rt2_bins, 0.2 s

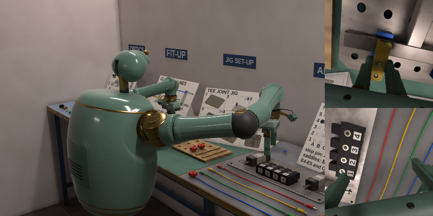R 480 -425 172, 0 -1 -100, -89 -45 1, 110. L 567 307 101, -1 0 -100, 4 100 0, 22. Base. Camera -697 -1320 707, 58 78 -25, 80 -60 -4

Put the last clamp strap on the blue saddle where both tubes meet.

0 128 128 128 128 128 128 0 128 128 125 128 128 128 255 128 128 128
